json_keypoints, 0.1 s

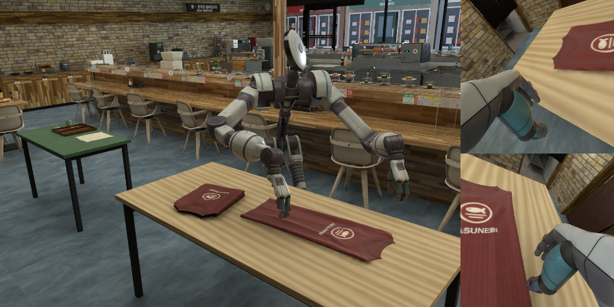R 895 -288 113, -14 0 -99, 99 1 -14, 53, tips 21 22 153, 30 95 154, 5 95 155. L 850 300 113, -14 0 -99, -99 0 14, 53, tips 21 -22 153, 30 -95 155, 6 -95 155. Base. Camera 2468 -740 909, -94 13 -30, 15 99 -4
{"right": {"points": [912.0, -288.1, 231.6, 858.8, -288.0, 118.0, 931.1, -287.2, 107.6], "thumb": [21.1, 21.5, 153.3], "index": [29.8, 94.9, 154.3], "middle": [5.3, 95.1, 154.6]}, "left": {"points": [867.1, 299.7, 232.0, 814.5, 299.4, 118.2, 886.4, 299.7, 108.2], "thumb": [21.2, -21.7, 153.4], "index": [29.7, -94.5, 154.9], "middle": [5.8, -95.0, 154.8]}, "base": [0.0, 0.0, 0.000]}

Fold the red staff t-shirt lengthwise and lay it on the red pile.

{"right": {"points": [914.2, -285.4, 231.8, 861.8, -287.1, 117.6, 935.5, -283.6, 108.0], "thumb": [21.3, 20.6, 153.3], "index": [29.8, 95.3, 154.3], "middle": [5.4, 95.8, 154.6]}, "left": {"points": [851.4, 276.8, 232.1, 798.7, 275.4, 118.1, 872.2, 278.3, 108.3], "thumb": [21.4, -20.6, 153.4], "index": [29.7, -95.1, 154.9], "middle": [5.9, -95.7, 154.7]}, "base": [0.1, 0.1, 0.000]}
